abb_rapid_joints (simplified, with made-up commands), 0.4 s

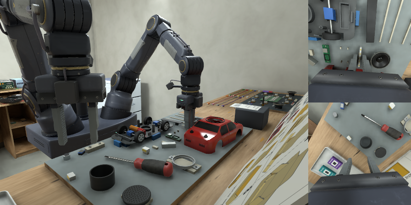R joints -1 30 -8 70 -16 78 40, 534 -319 145, 0 1 -100, 69 72 0, 48. L joints -13 38 -1 89 -23 59 24, 511 137 38, 0 0 -100, 1 100 0, 15. Torso joints 405. Base. Camera 881 -495 298, -64 74 -23, 76 65 -1
T_ROB_R: MoveAbsJ [-0.6,29.6,-8.5,70.5,-15.8,78.2,40.0], v10, fine, tool0;
T_ROB_R: g_MoveTo 48.0;
T_ROB_L: MoveAbsJ [-12.7,38.2,-0.7,88.7,-22.6,59.2,24.4], v10, fine, tool0;
T_ROB_L: g_MoveTo 15.3;
Set_torso [404.8];
Set_base [0.0,0.0,0.0];

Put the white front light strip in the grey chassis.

T_ROB_L: MoveAbsJ [-12.4,38.5,-0.7,88.9,-22.8,58.8,24.0], v10, fine, tool0;
T_ROB_L: g_MoveTo 0.3;
Set_base [0.0,0.1,0.0];
